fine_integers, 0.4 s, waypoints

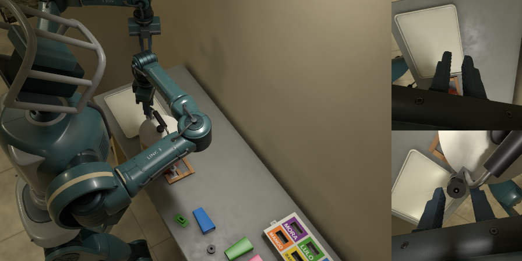R 332 138 205, 0 0 -100, -59 -80 0, 34. L 420 380 247, 0 0 -100, 95 -31 0, 16. Base. Camera 63 -684 1214, 29 53 -80, 90 -44 4
33160,13808,20469,-29834,9821,24,3446,42024,38006,24703,-25364,-18499,31,1637,0,0,0

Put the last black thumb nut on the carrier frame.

33192,11094,27132,-29709,10152,26,4046,42003,38004,24718,-25365,-18499,29,1637,0,1,0
